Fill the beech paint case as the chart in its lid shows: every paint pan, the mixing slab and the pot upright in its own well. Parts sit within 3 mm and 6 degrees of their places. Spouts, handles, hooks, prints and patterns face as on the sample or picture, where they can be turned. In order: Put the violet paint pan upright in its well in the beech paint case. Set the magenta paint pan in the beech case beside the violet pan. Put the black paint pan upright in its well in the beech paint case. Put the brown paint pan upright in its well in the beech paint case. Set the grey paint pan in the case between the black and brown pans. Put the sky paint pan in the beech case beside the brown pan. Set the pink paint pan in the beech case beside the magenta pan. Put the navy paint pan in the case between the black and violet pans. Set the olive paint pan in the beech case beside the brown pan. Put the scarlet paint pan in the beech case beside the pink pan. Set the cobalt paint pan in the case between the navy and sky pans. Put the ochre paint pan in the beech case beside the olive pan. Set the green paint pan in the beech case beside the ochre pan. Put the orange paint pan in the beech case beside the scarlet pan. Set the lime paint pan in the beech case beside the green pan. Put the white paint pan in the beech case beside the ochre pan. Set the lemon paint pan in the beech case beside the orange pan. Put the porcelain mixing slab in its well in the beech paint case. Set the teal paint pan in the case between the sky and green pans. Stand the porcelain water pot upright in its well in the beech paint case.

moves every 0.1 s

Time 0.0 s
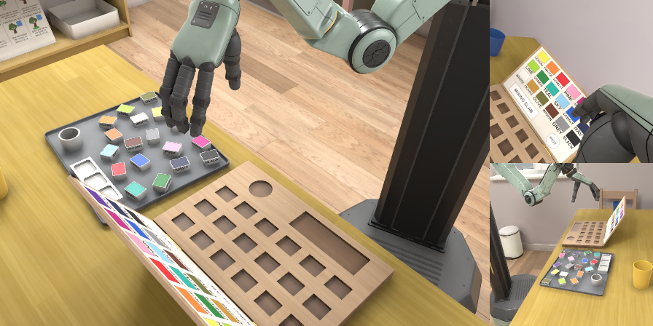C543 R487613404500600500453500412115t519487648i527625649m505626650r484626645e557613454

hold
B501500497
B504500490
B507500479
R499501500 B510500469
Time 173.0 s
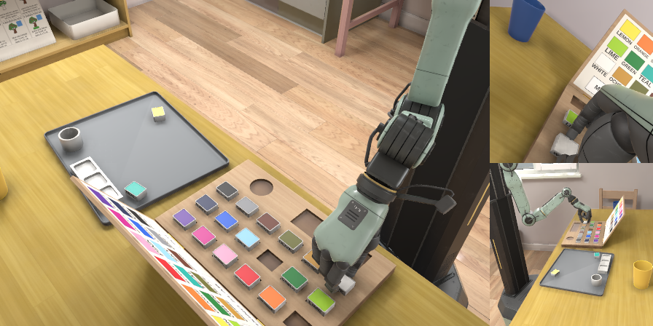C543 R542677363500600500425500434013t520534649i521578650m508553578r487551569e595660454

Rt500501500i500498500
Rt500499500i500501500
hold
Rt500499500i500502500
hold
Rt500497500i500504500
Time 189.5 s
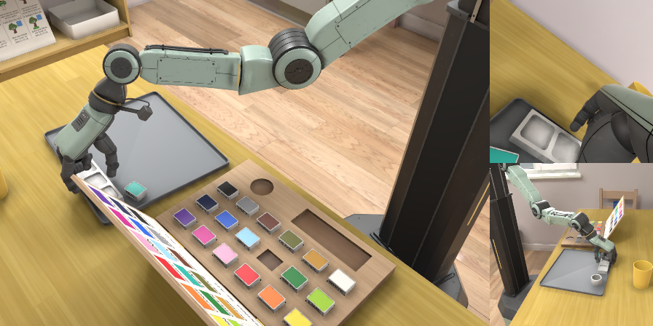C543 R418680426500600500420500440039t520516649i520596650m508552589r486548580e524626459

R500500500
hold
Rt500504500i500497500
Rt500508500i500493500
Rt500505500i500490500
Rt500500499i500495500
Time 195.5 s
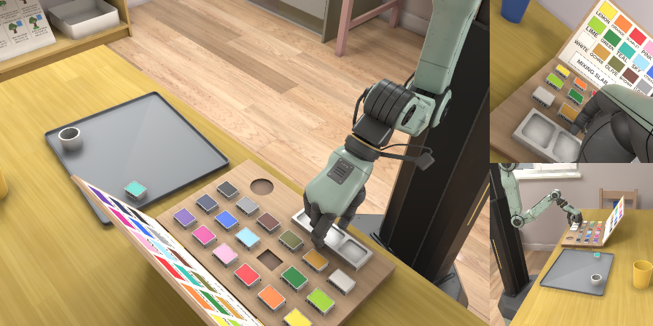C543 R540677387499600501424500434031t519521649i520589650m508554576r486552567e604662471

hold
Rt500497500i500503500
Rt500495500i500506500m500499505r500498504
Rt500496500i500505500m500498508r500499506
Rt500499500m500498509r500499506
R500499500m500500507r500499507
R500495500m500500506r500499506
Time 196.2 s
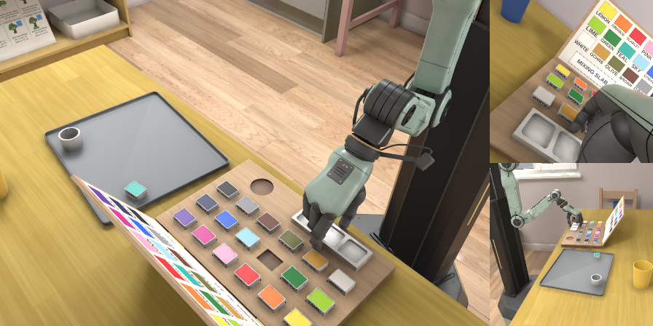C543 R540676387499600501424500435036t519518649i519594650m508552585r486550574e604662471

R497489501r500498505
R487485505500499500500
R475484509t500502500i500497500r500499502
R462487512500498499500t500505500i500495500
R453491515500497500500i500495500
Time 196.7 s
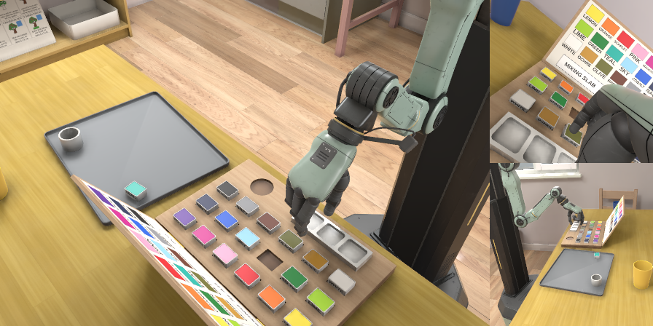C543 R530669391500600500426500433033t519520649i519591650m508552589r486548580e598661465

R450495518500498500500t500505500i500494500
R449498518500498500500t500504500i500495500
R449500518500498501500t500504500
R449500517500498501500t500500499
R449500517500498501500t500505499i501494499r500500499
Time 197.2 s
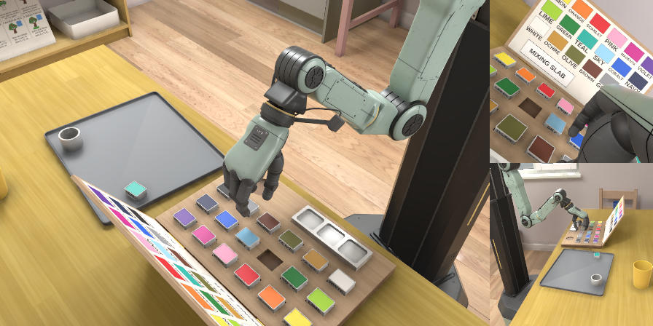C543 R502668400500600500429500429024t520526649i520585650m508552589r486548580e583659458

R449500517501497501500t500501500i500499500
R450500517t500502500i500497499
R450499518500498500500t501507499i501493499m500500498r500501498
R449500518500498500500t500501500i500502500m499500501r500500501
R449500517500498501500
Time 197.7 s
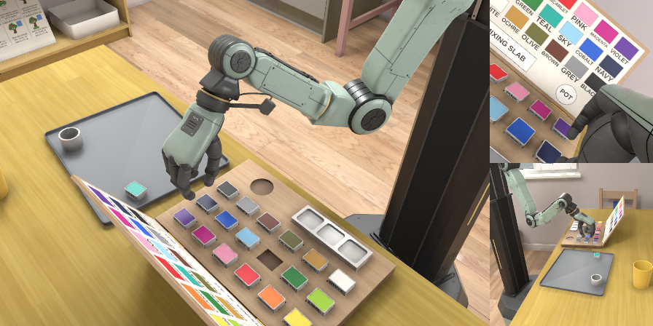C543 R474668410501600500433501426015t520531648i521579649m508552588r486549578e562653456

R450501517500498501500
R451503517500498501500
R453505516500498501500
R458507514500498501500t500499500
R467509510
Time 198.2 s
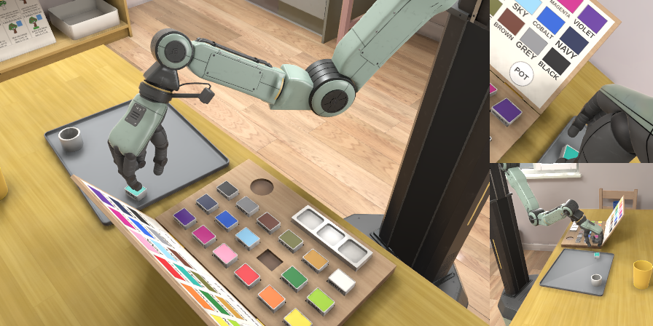C543 R447670419501600500436501423020t520529648i520584650m508552590r486548580e542642458

R478509507500499501500
R489507503
R497504500
R500502499500500501500
hold
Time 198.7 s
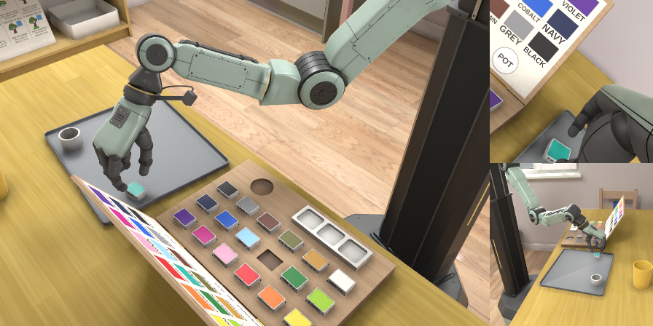C543 R441674421501600500437500422021t520528648i520584650m508552590r486548580e538639459

hold
R501507500
R501513500
R500514500
R500511500
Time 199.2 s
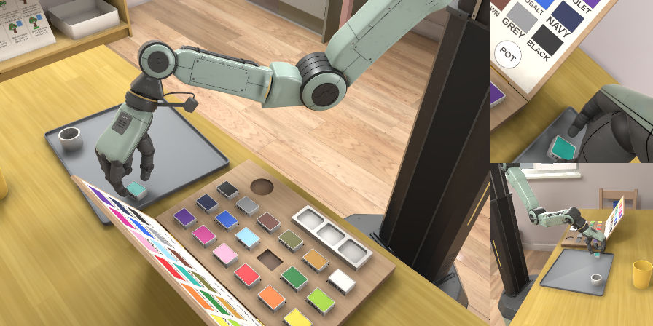C543 R441678421500600500437500422021t520528648i520584650m508552590r486548580e539640459

R500508500
R500504500
hold
hold
Rt500502500i500497500
Rt500506500i500494500
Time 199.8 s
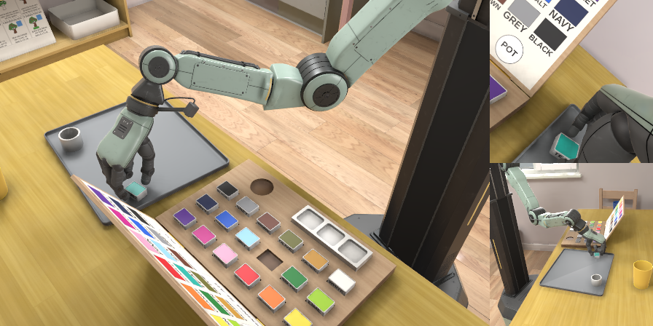C543 R441680421500600500437500422021t520528648i520584650m508552590r486548580e539640459

Rt500509500i500496500
Rt500503500i500496500
Rt500503500i500496500
Rt500500499i500497500m500500499r500500499
Rt500505499i500494499m500500497r500500497
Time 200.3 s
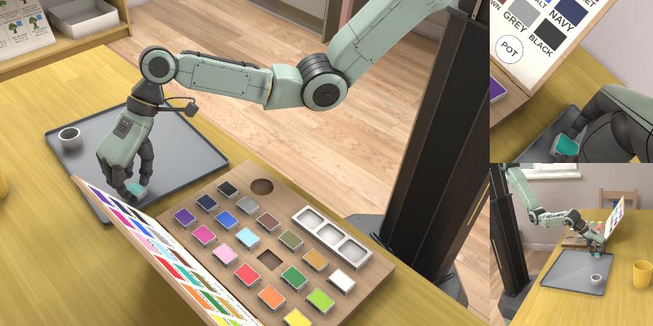C543 R441680421500600500437500422013t520533648i520579650m508552589r486548580e539640459

Rm501500496r500500496
R500498500t501507499i501494498m500500496
R500493500m500500496r500500496
R504486497i501494499m500500496
R511480493500501500500m500500496r500500497
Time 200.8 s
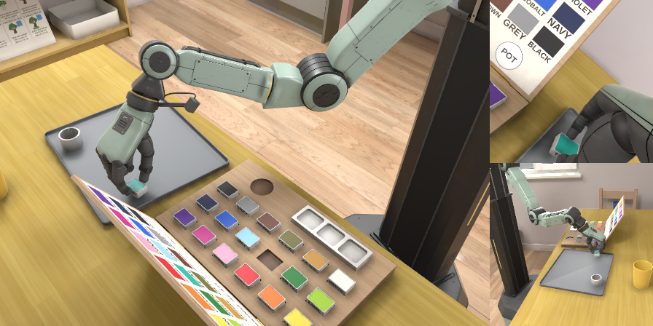C543 R442676420500600500437500422012t520534648i521579650m508552583r486548574e539640459

R521478486500502500500t500506499m500500496r500501497
R531481479500503500500
R538486474500503500500m500501497r500501497
R541493473500503500500
R542497472500503499500r500501498
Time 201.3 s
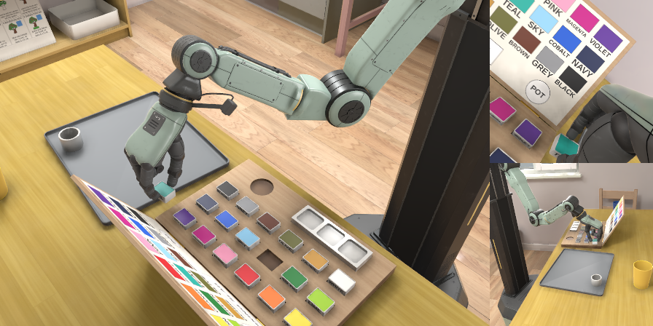C543 R461668408499600500432499426013t520534649i521578650m508553578r486549570e551647455

R542499472500503499500
R542500472500503499500
R542501472500503499500
R542500472500502499500
R542500473500502500500
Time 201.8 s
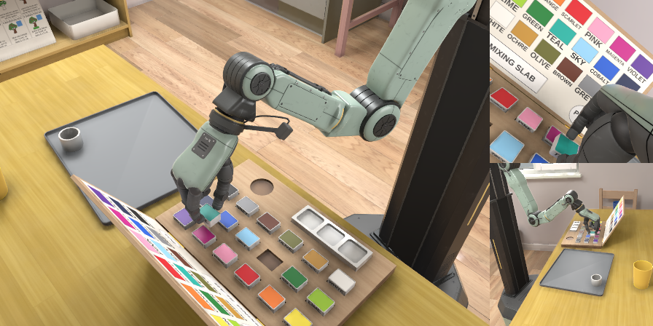C543 R482668394500600500429500430013t520534649i521578650m508553578r486550569e567654451

R542501473500503500500
R542502473500503499500
R541504473500503499500
R538505475
R531506479499502499500
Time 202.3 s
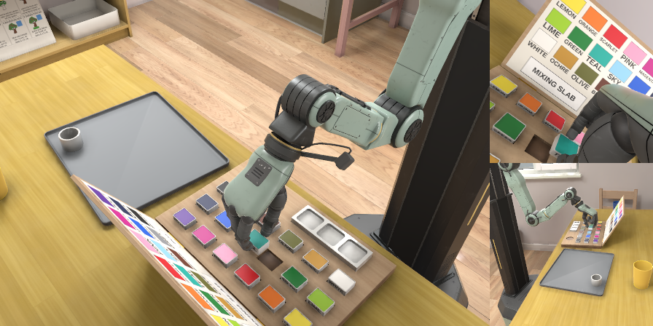C543 R507670378499600501425500434013t520534649i521578650m508553578r486550569e580658450

R523508485
R513509491500501500500
R505507497
hold
R500501500
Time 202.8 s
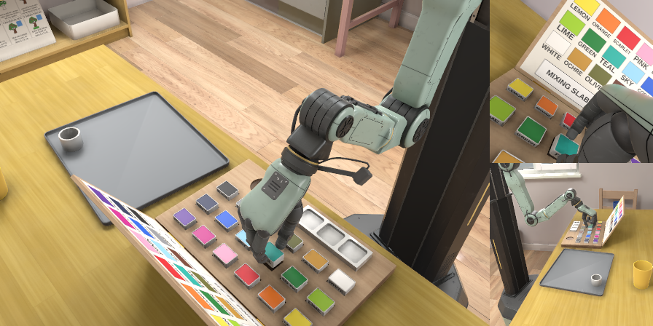C543 R511673375500600500424500435013t520534649i521578650m508553578r486550569e584659451

hold
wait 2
R499502500
R498504500
R498504500
R499504500
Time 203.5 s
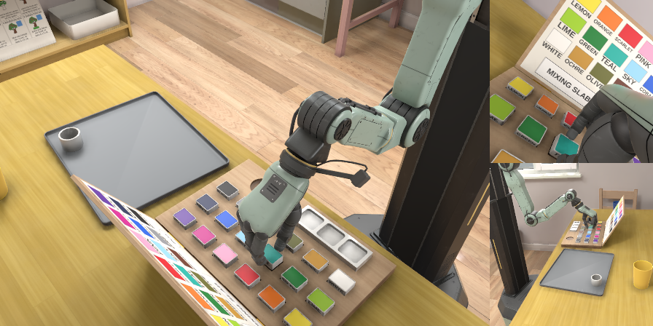C543 R511675375500600500424500435013t520534649i521578650m508553578r486550569e584659451

R500505500
R500506500
R500504500
hold
hold
Rt501503499i500497499
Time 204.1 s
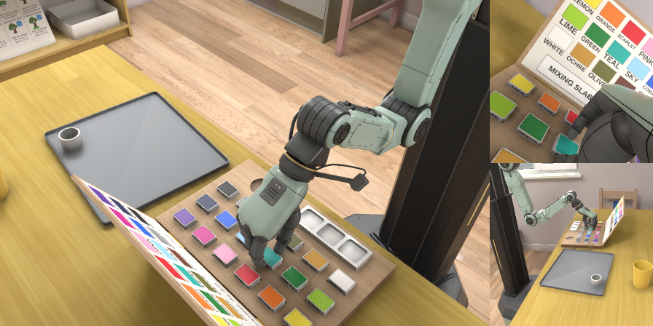C543 R511677375500600500424500435013t519534649i521578650m508553578r486550569e585659452

Rt501500500i500499500
Rt500499500i500501500
Ri500501500
Rt500499500i500501500
Rt500499500i500502500
Rt500495500i499506500m500500501r500500501
Rt500495500i499506500m500501504r500499505
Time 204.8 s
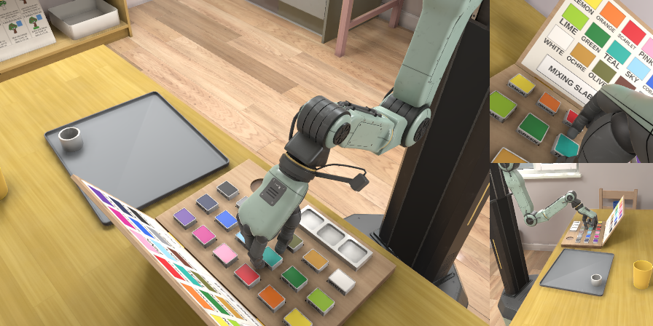C543 R511677375500600500424500435019t520530649i520582650m508553579r486550570e585659452

Rt500497500i499506500m500500505r500499507
Rm500498506r500499507
R500498500m500499505r500499505
R500493500m500500506r500499504
R495488504i500498500m500500503
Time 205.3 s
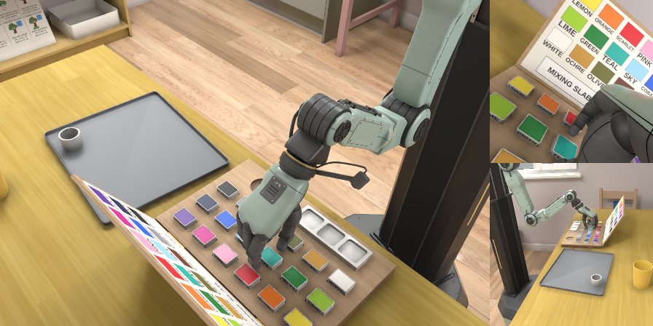C543 R511675375500600500424500435022t520528649i520587650m508552587r486548579e585659451

R486484510500502500500m500500503
R476484517500505500500t500496500i500502500
R468488524500506500500t500492500i500506500
R462492529500506500500t500490500i500509500
R460496530501507500500
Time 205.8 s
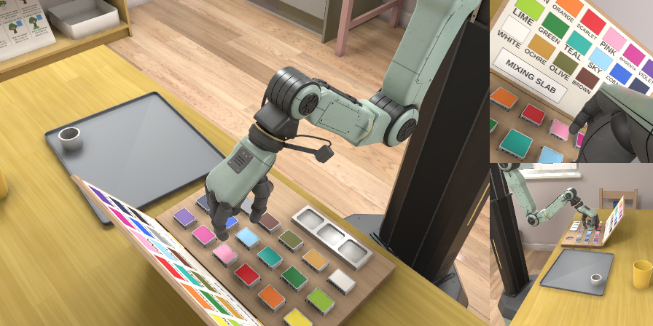C543 R495668387500600500418500443033t519520649i520593650m508552589r486548580e577657450

R460498530501507500500
R460500530500507500500
R459500530500507501500
R460500531500507501500
R460499530500507501500
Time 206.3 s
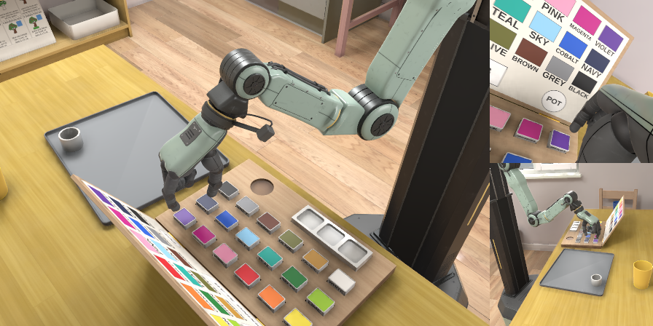C543 R472668404501600500411500454036t519518649i520595650m508552589r486548580e566654452

R460499530501507501500
R460500530501507501500
R460500530500507501500
R460500530500506500500
R460500530500506501500
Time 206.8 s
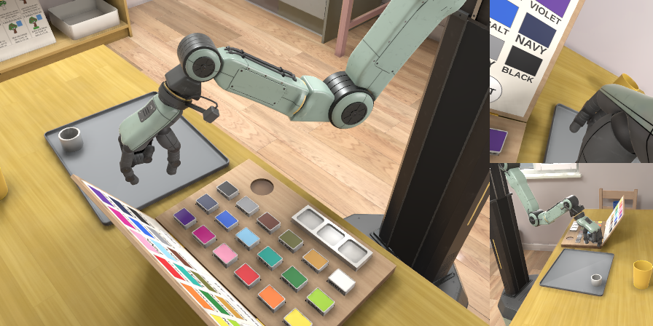C543 R450668420501600500406501465036t519518649i520595650m508552589r486548580e553648455

R460499530500507501500
R460500529500507501500
R460500529501507501500
R460500530501507501500
R460499530500507501500
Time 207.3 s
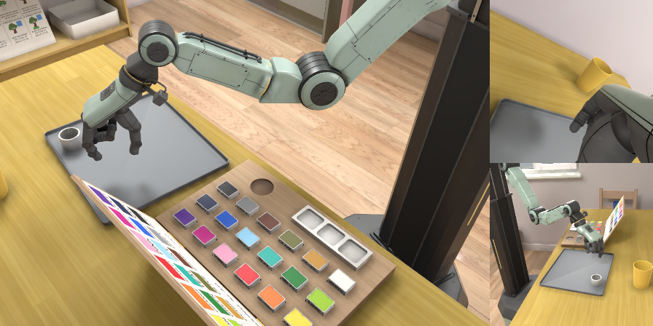C543 R427668437501600500402501478036t519518649i520595650m508552589r486548580e538639459

R460500530500507501500
R460500529500507501500
R460500529500507501500
R462501528500506501500
R466502525501506502500
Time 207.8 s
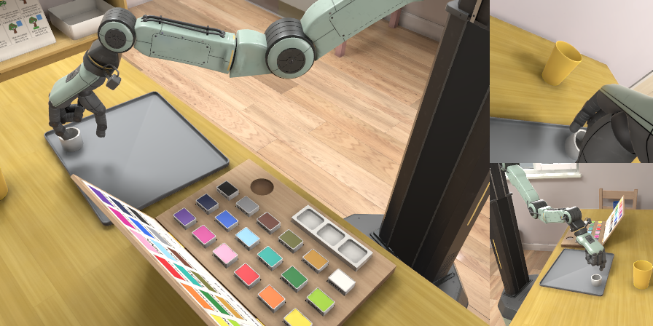C543 R406669453502600499400501490036t519518649i520595650m508552589r486548580e522623464

R470502521501505502500
R476503516500504501500
R483503512500503501500
R491503506
R496502501
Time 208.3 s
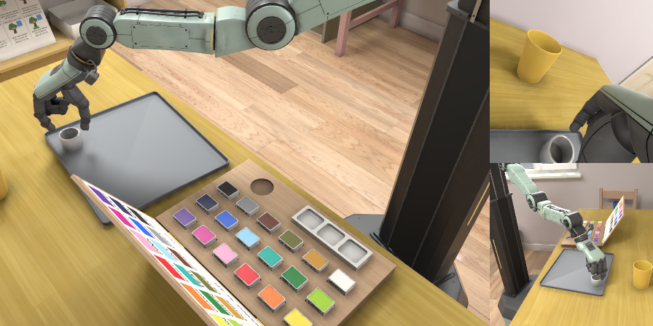C543 R396671461501600500400501496036t519518649i520595650m508552589r486548580e512608467

R499501499
hold
hold
R500500500
R500502500
R500507500500501500500
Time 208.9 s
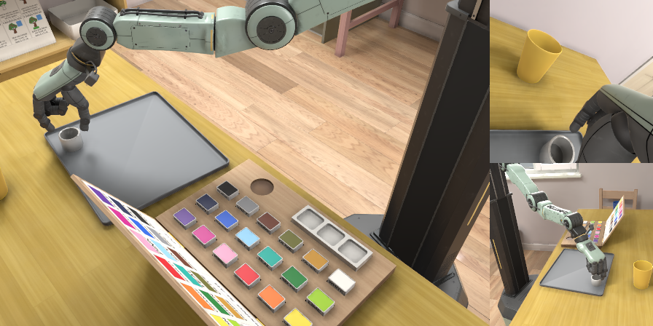C543 R396671460500600500400500496036t519518649i520595650m508552589r486548580e512608467

R500512500
R500513500
R500510500
R500506500
R500504500
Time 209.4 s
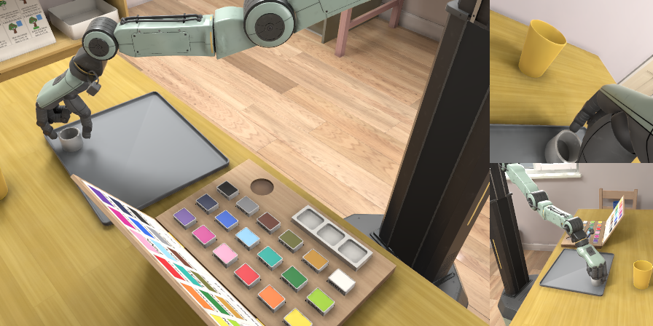C543 R396677460500600500400500497036t519518649i520595650m508552589r486548580e511606467

R500502500
hold
hold
Rt500504500i500497500
Rt500506500i500495500
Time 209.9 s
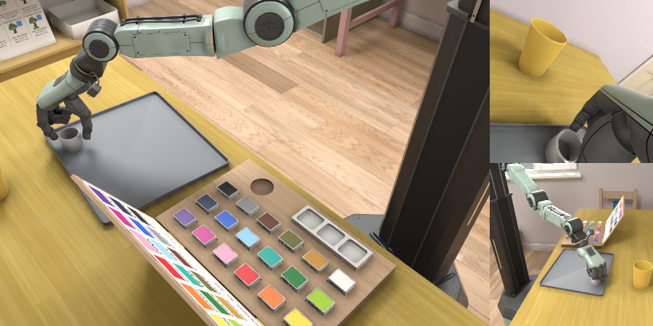C543 R396677460500600500400500497034t519520649i520593650m508552589r486548580e511606467

Ri500495500
Rt500504500i500494500
Rt500504500i500495500
Rt500499500i500499500
Rt500503499i500496499
Rt501507499i501492499m500500497r500501497
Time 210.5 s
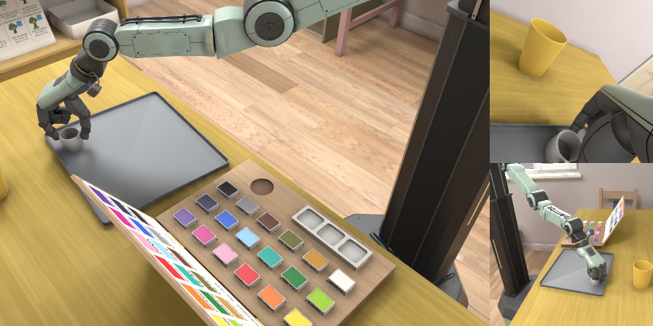C543 R396677460500600500400500497028t519523649i520588650m508552589r486548580e511606467

Rt501510498i501490498m500500496r500500496
hold
R500498500t501511498i501490498m500500496r500500497
R500494500m500500496r500500497
R502488499500499500500m500500496r500500497
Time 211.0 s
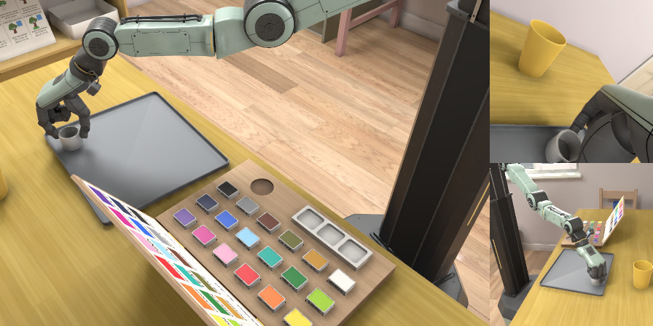C543 R396676460500600500400500496026t520524648i520587650m508552582r486548574e511606467

R506482498500498500500m500500496r500501497
R512479496500497500500m500500496r500501497
R519484493500496500500
R525490491500496500500m500501497r500501497
R528493490500495499500
